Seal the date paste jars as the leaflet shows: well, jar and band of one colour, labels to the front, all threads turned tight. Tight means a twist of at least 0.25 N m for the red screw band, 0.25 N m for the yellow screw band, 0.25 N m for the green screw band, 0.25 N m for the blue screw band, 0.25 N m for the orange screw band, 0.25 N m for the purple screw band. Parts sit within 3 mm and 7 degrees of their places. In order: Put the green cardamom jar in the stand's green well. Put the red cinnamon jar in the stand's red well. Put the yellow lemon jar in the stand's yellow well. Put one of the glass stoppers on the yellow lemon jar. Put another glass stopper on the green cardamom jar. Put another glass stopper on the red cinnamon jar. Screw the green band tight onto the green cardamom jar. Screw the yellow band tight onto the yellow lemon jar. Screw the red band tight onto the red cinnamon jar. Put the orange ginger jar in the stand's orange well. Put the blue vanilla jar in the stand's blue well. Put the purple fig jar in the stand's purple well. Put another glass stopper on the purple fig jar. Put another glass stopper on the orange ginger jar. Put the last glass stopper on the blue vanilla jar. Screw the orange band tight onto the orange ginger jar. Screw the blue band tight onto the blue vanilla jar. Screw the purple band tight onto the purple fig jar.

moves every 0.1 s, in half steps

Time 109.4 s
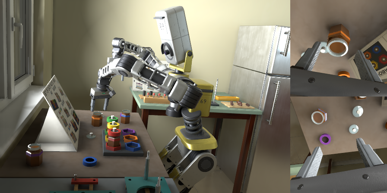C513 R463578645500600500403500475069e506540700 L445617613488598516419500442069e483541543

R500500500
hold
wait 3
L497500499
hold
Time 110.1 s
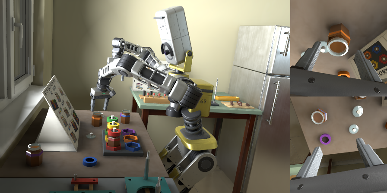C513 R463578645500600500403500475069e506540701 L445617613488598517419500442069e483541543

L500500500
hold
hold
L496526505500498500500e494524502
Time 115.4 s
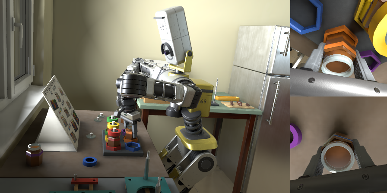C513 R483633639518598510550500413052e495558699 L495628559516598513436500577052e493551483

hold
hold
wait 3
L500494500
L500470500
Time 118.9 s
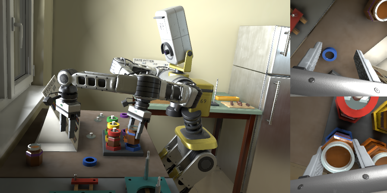C513 R497620536484598486436500577052e469551604 L434605489500600500436500577065e504549472

hold
hold
R500514500 L478510503495506506505
R501530502 L454520507489510515500
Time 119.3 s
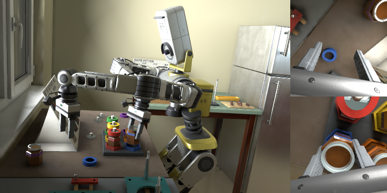C513 R497622536484598487436500577052e469552604 L433606489499600499437500578070e504549473

R500532500 L435528511485514520500
R500524500 L429528510483518524500
R500514500 L428528511482520527500
R501508502 L429528513483520529500
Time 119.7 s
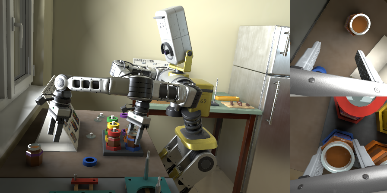C513 R497627536484598487437500577052e469555603 L418612491481598488447500585070e498552478

L436526513485516525500
R500502500500500500513 L448522509489512520500
L470512506
L488504501499502506500
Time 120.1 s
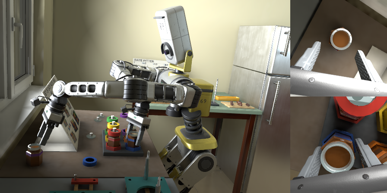C513 R497628536484598487437500577065e469555603 L408617493467593483455500589070e494555481

L498498501
hold
hold
R500494500
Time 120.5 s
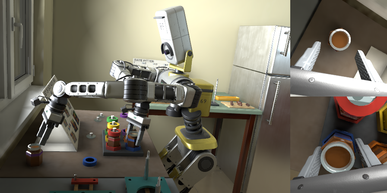C513 R497628536484598487437500577065e469555603 L408616494466593483455500589070e494555481

R500470500
R499440503
R496414515502506499500 L500500500
R492404535503512498468
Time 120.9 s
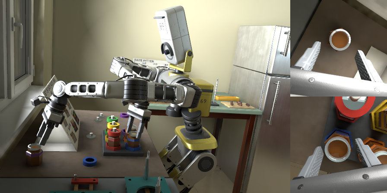C513 R496616537484598487438500578065e469549605 L408616493466593483455500589070e494555481

R485418569503516498500
R475444600504520495500
R468476619504522495500
R468502627504522495500
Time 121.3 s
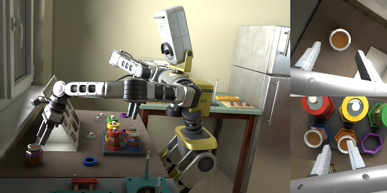C513 R492604556485599491449500586033e465543624 L408616494466593483455500589070e494555481

R468520629504522495500
R465528629504524495500
R463532625505526494500e510522637
R459532623504526492500e526524640
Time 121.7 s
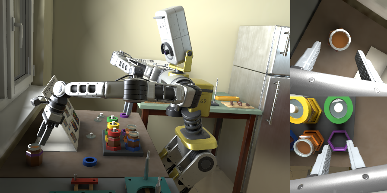C513 R485608583488599495464500593033e464547652 L408616494466593483455500589070e494555481

R453532622503526493500
R449532620503526493500
R444532616503524493500
R440532614503524493500
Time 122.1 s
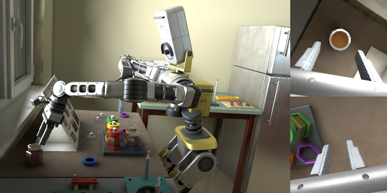C513 R474615608492600498482501598033e476554681 L408616494466593483455500589070e494555481

R435532613504524495500
R430530609502524496500
R428530606501522494500e564514553
R428530603501520494500 Le498492504
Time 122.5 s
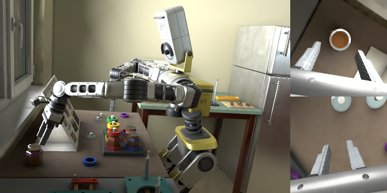C513 R460621631497600499499501600033e491560697 L408616494466593483455500589070e494555481

R429526598502518496500
R436526590501518497500
R446522574501514497500
R460516555502510499500
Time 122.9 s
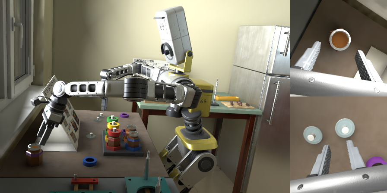C513 R447626650500600499511501599033e497562701 L408616494466593483455500589070e494554481

R477508530
hold
hold
R499500498500500500500
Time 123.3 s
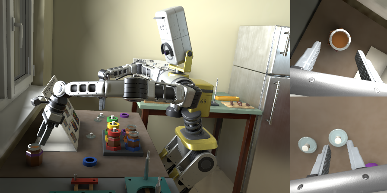C513 R444627654500600500513500599033e498562701 L408616493466593483455500589070e494554481

hold
hold
L489528495
L479554490
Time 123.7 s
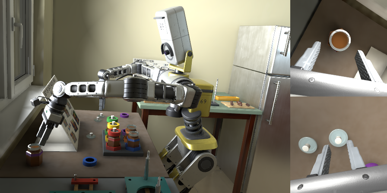C513 R444627654500600500513500599033e498562701 L407618493466593483455499589070e494555482

L476568487499500498500
L478560489
L483548493
L488534494500500500470
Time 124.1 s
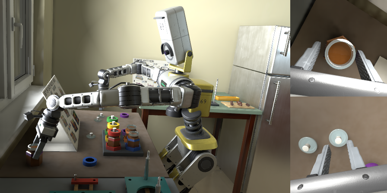C513 R444627654500600500513500599033e498562701 L402631491467593483455500589070e489563487

L493518497
L497506499
hold
L502500499
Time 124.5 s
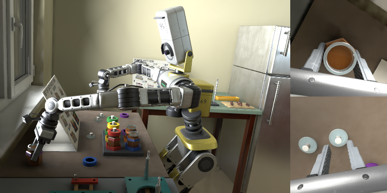C513 R444627654500600500513500599033e498562701 L401633491467593483455500589052e489565488

L508478497500492500500
L518450495500482500500
L546426493499462503500
L578422490500442500500
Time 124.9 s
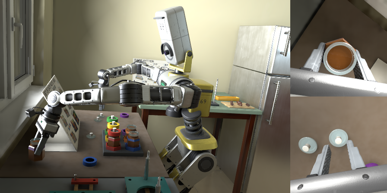C513 R444628654500600500513500599033e498562701 L406624490469593478443500582052e492558484

L599426485500426500500
L606432485500418500500
L605440490500416500500
L604444499501416497500e530460484
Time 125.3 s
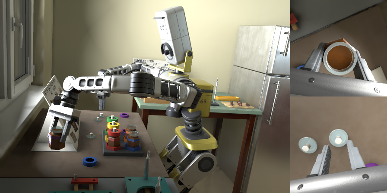C513 R444627654500600500513500599033e498562701 L427610487485593465408499539052e501547476

L601450515501416497500e522462492
L596454533499416498500
L587462552500416500500
L577470569502416499500
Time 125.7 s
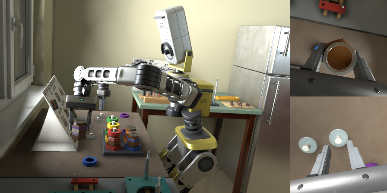C513 R444627654500600500513500599033e498562701 L447601493507593463402499479052e504541475

L567476583502416499500
L558482594501416497500e481484528
L548488601499416498500e477484533
L541494605499416498500e477488533
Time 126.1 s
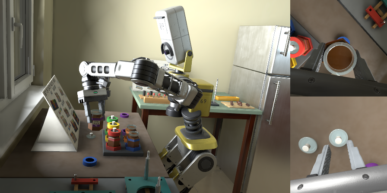C513 R444627654500600500513500599033e498562701 L460597511527593474432499427052e501538480

L535496610502416499500e480490531
L533498614503416501500e483490529
L532498619500416500500e485488527
L531498622502416499500e486486529
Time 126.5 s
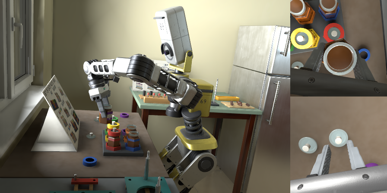C513 R444627654500600500513500599033e498562701 L467597534537593494486499401052e497536486

L528498622502422499500e489482530
L526500615502430499500
L522498599502444499500
L518498575503458501500
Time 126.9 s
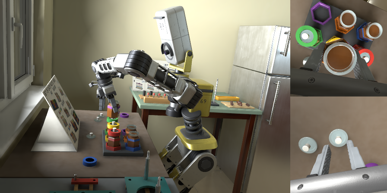C513 R444627654500600500513500599033e498562701 L473597557535593513536499407052e495532493

L510498542503478501500
L503498515500492500500
hold
hold
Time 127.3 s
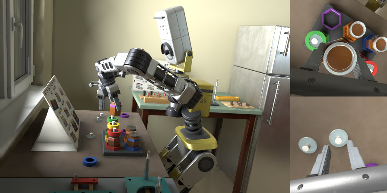C513 R444627654500600500513500599033e498562701 L474597563534593516545499411052e494531495

L513494515502498499500
L529490531500494500500
L543502548501490502500
L553522556500486500500
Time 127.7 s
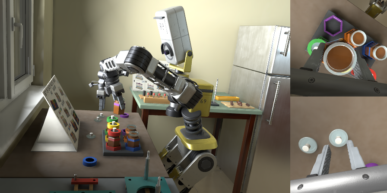C513 R444627654500600500513500599033e498562701 L480596569532593518549500413052e494529496

L554544557500484500500
L550560551500484500500
L536572538500484500500
L523576526500486500500
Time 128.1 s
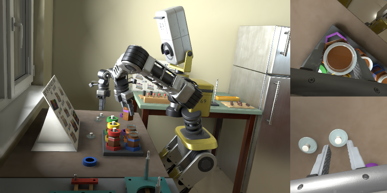C513 R444627654500600500513500599033e498562701 L490608579530593521559500419052e491529503

L512568514500490500500
L505552504500492500500e489512515
L500528500e496504508
L500508500
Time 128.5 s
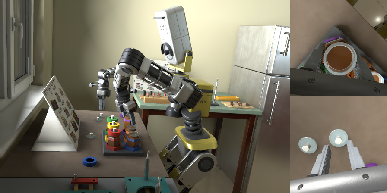C513 R444628654500600500513500599033e498562701 L491620581529593523563499423052e488532507

L500500500
hold
L500502500
L500514500
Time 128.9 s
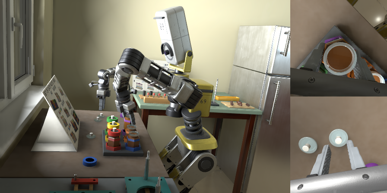C513 R444627654500600500513500599033e498562701 L491621581529593523563500423052e488532507

L500528500
L499530498
L499524498
L500514500501500502500
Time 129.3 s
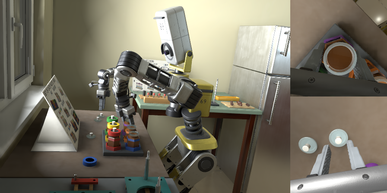C513 R444627654500600500513500599033e498562701 L491626581529593523563500423052e486535509

L500510500
hold
hold
R500526500 L500502500500500500513
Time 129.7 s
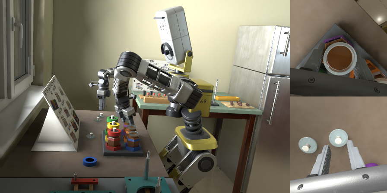C513 R444628654500600500513500599033e498562701 L491627581529593524563500423057e486536509

R500550500
R500550500
R500534500500500500474
R500516500
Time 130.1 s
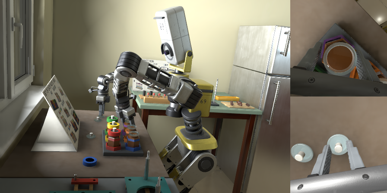C513 R444637654500600500513500599017e496564700 L491627581528593524563500423065e486536509

hold
hold
L500496500
L500474500
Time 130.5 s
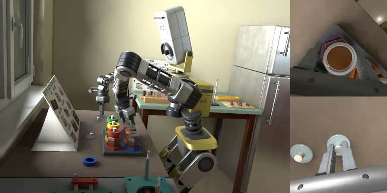C513 R444637654500600500513500599014e496565700 L491627581529593523563500423065e486536509

L497448499
L482426498496500505500
L462418497491500508500
L429434493489500512500
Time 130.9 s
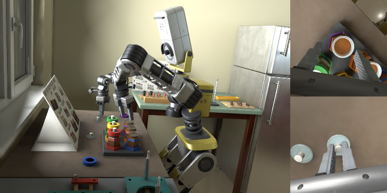C513 R444637654500600500513500599014e496565700 L486611580524595520563500423065e490528507

R502496499 L402460488487500514500
R504476495 L390482474487500516500
R509454484 L391492459487500516500
R525442459 L396494441485500517500
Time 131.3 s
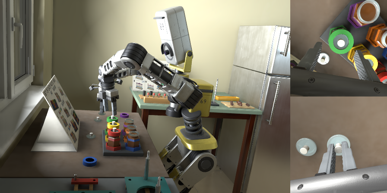C513 R445631651500600500514500599014e497564701 L463607574513598511563500423065e490527510

R543446432 L405494430485500517500
R553450415 L418494423487500516500
R558454409 L428494424490500514500
R560458405e456472465 L443496435491500511500
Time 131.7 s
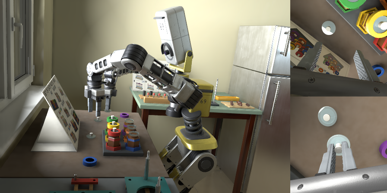C513 R457620633500600500513500599014e492561697 L446606558503600503563500423065e491528507

R560462405 L460498450493500507500
R560462405 L478498472
R562462403
R562462403
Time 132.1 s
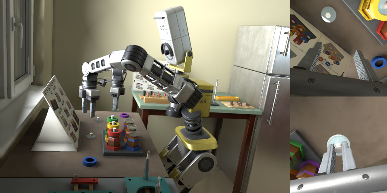C513 R470612613500600501513499599014e480554686 L442605553501600500563500423065e491529505

R562464403
R561468402e448460400
R561472402e455458393
R559480406e464466391
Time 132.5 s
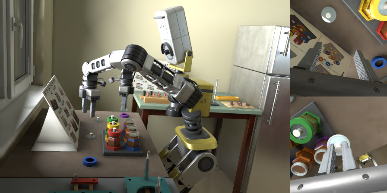C513 R482606592500600501513499599014e469546665 L442605553500600500563500423065e491529505

R554494414e473480397
R540514435e482496418
R525528459e488506448
R511524480e493510476
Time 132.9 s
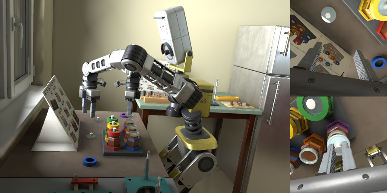C513 R490609580500600501513499599014e464544647 L442605553500600500563500423065e491529505

hold
hold
hold
R500512500
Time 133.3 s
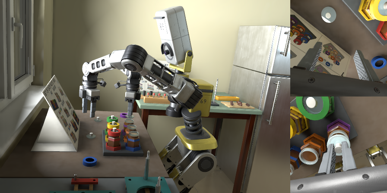C513 R490609580500600500513500599014e464545647 L442605553500600500563500423065e491529505

R500522500
R500522500
R497516499
R498510501
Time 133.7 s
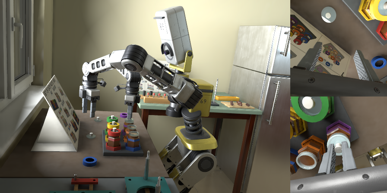C513 R490614580500600500513500599014e463547646 L442605553500600500563500423065e491529505

R500506500
hold
R500502500500500500514
hold
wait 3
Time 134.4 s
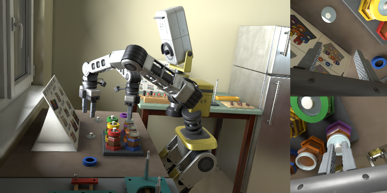C513 R490614580500600500513500599014e463547646 L442605553500600500563500423065e491529505

hold
hold
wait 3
R500494500
R495472506
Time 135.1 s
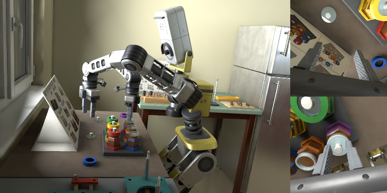C513 R490614580500600500513500599028e463547646 L442605553500600500563500423065e491529505

R484454516
R460466545
R435492572500500500505
R421516589
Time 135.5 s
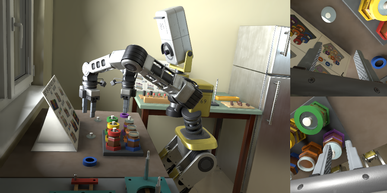C513 R482608589500600500513500599032e466547659 L442605553500600500563500423065e491529505

R416530593e538530608 L501504502498502501468
R416540593e542530592 L502518513500516500500
R416544593 L503536525500536500500
R416544593 L503552537500554500500
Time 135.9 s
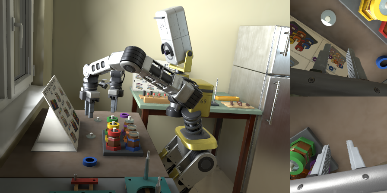C513 R464615608500600500513500599033e475554680 L442609556500600500553500415033e489531506

R417544591 L504560541500566500500
R421542586 L505560543500570500500
R428538579 L506558540501566502500e479534526
R440532564 L505552535501556502500
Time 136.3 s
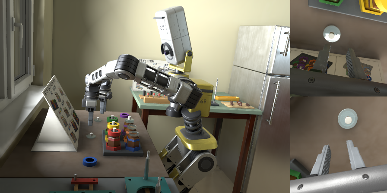C513 R448624627500600500513500599033e483560689 L443622565500600500507500400033e484539512

R454524549 L503542529500542500500
R472514527 L503524518500524500500
L502508506
R500498500
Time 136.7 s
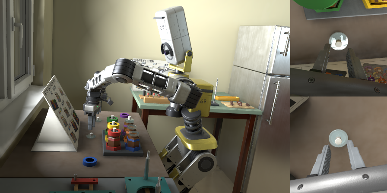C513 R441628634500600500513500599033e484561691 L444628569500600500486500401033e482543515

hold
L500504500
L500526500
L500548500
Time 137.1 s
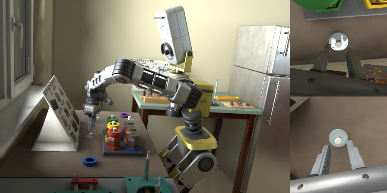C513 R442627634500600500513500599033e484561691 L444630569500600500487500401033e482544515

L500548500
L500534500500500500474
L500516500
hold
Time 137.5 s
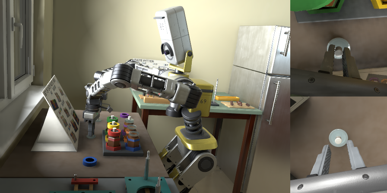C513 R442627634500600500513500599033e484561691 L444637569500600500487500401014e480549516

hold
L500496500
L500474500
L502442499
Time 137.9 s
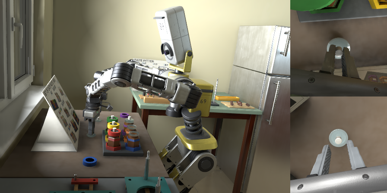C513 R442628634500600500513500599033e484561691 L444633569500600500487500401014e481548516

L510414498
L524398496
L545394491
L567402488
